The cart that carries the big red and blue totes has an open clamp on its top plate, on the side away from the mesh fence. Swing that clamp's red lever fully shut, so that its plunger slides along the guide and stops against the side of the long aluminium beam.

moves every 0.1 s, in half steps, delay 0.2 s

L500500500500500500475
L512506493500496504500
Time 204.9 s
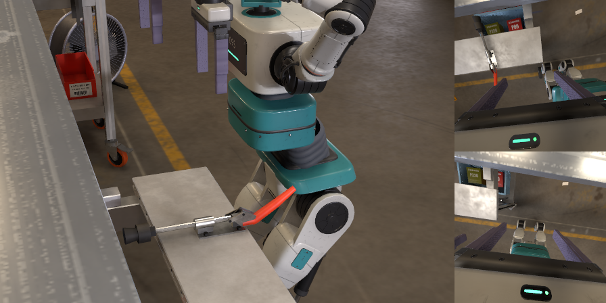C526 R454632694500600500469500595128e476583764 L491640633500600500469500595128e561597617

L531514478500490512460
L552524466499486517460
L565530457498482523460
L556528461498484520460
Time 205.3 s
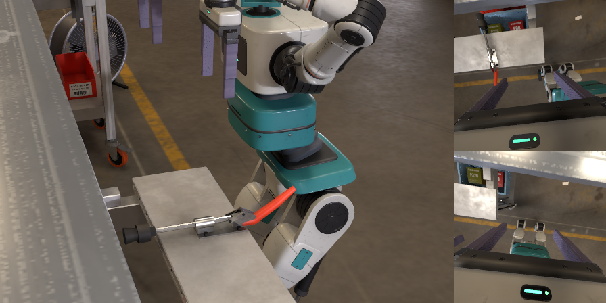C526 R454632694500600500469500595128e476583764 L496642630494600500464498593116e566602615

L539522471498488513464e522592467
L530516479498490508500e520560487
L529512482498492508500e534544502
L531512481498492508475e541532512
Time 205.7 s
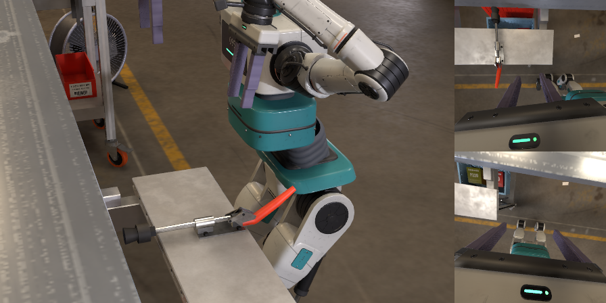C526 R454632694500600500469500595128e476583764 L507648623480598498455493589051e576626605

L531514478498490508500e550530520
L533514477499490510500e563526534
L535516476500490512500e577518551
L536516475500490512500e578514562
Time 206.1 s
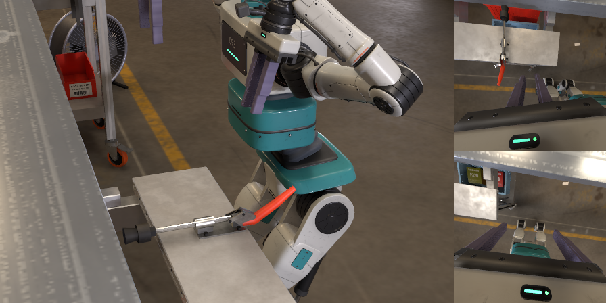C526 R454632694500600500469500595128e476583764 L513651618472596495450490586026e585635607

L545520470498488513474e583528573
L559526459498484520500
L569530452497480525500
L573530450497478525500
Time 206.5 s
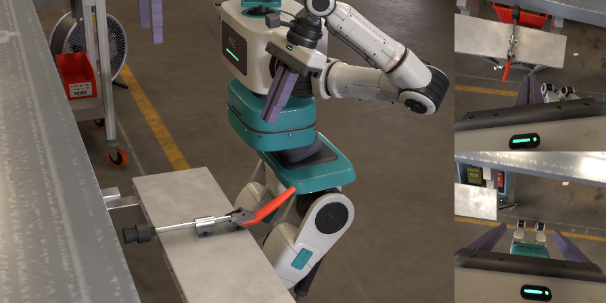C526 R454632694500600500469500595128e476583764 L523655612462592492444484581000e602640620

L564528455499480522500e528582565
L552524463499484517500e506580536
L538516474497488511500e499556522
L521508485
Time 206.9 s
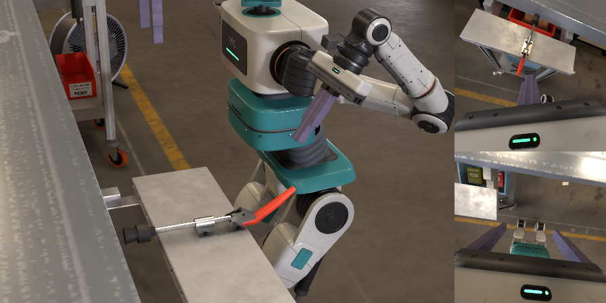C526 R454632694500600500469500595128e476583764 L537662602447583485437473572000e615660638

L508502495500498500500
hold
L500500500
hold
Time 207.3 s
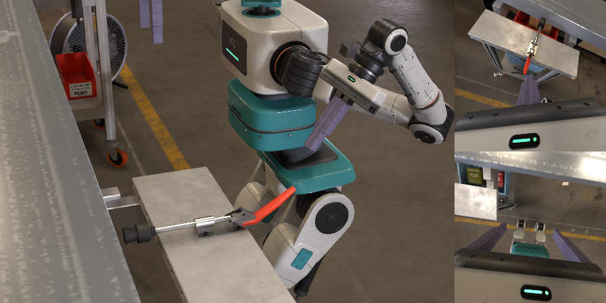C526 R454632694500600500469500595128e476583764 L541663599444581482435470570000e615668641

hold
L503522498502500499500
L507548496503500498500
L507564493504500495500
L505572492506502494500e491538512
L502576492507502493500e477556498
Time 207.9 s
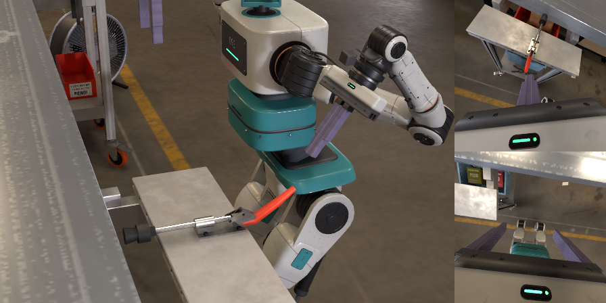C526 R454632694500600500469500595128e476583764 L542670598445582484435470570000e615672645

L498576489507500493500e467566488
L488572484506500491500e471550487
L475560483506502491500
L461522482505502492500e504468472
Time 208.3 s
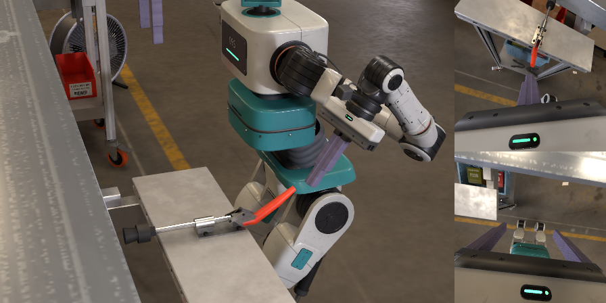C526 R454632694500600500469500595128e476583764 L542685596448585488434470569000e610682644

L452480483504500495500e501444448
L448446485501502497500
L447428483492506503500e483448438
L441436480489508505500e485444450
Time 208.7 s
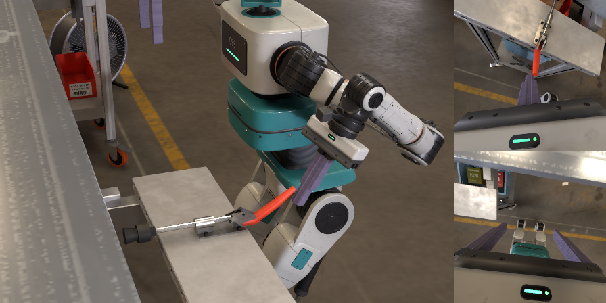C526 R454632694500600500469500595128e476583764 L535691592454588493433470568000e609678637

L442440482489508505500
L442446482489508505500
L435450479489508505500
L431460477489508505500
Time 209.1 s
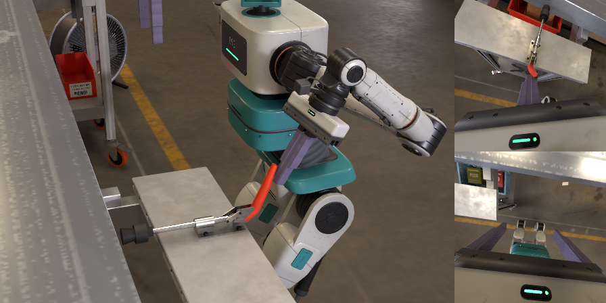C526 R454632694500600500469500595128e476583764 L523676589452587490438474574000e605667625

L429472476489508505500
L428486474490508506500e461484463
L428498474490506504500
L431508477490506504500
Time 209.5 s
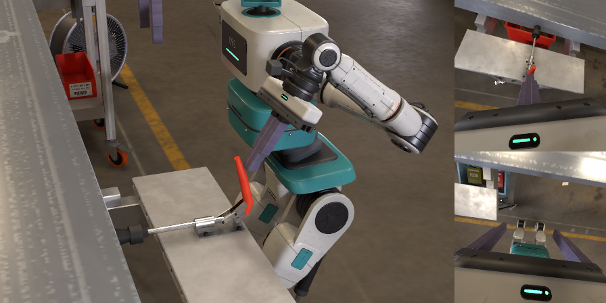C526 R454632694500600500469500595128e476583764 L508667584449585486443478579000e596660614

L436516481490506504500
L447520483492506505500
L451522486492506505500
L451526486
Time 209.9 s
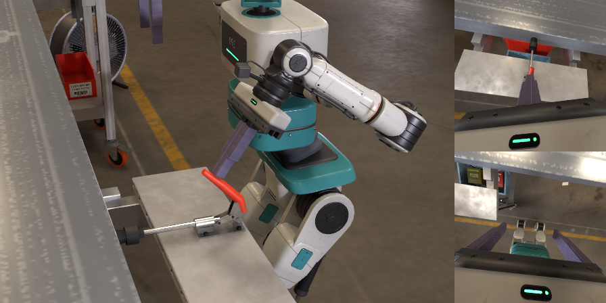C526 R454632694500600500469500595128e476583764 L493669579447583483448483583000e589656608

L451532486
L456538485
L462540488
L473536491
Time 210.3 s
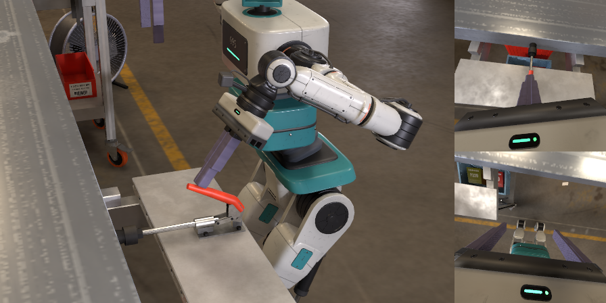C526 R454632694500600500469500595128e476583764 L485673576445581481450485585000e586654606

L482528494
hold
L498508501
hold
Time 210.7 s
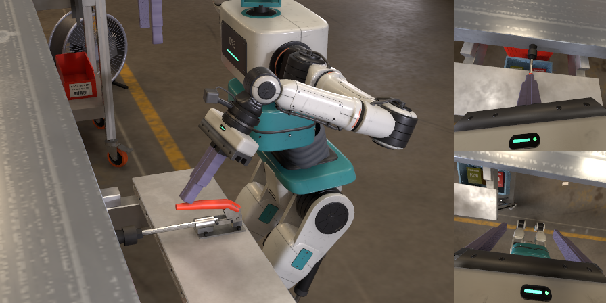C526 R454632694500600500469500595128e476583764 L479679574444581482450485585000e584653604

hold
L510484505e497508499
L524460509502500499527
L542436514
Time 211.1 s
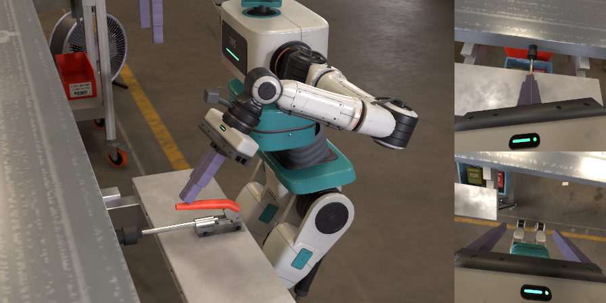C526 R454632694500600500469500595128e476583764 L480678575444581482450485585000e584654604

L558428518500500500540
L568430522500500500540
L569440523500500500540
L555456520502500499540
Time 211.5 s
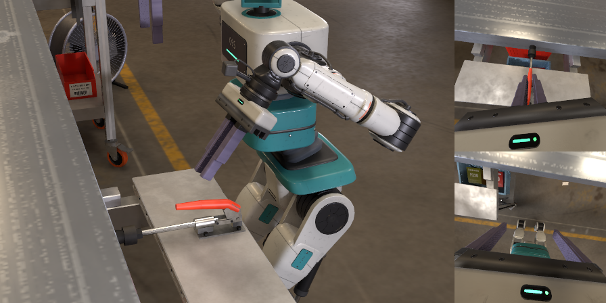C526 R454632694500600500469500595128e476583763 L489665578444581481450485585023e585655605

L538474512502500499528e501510502
L519488504
hold
hold
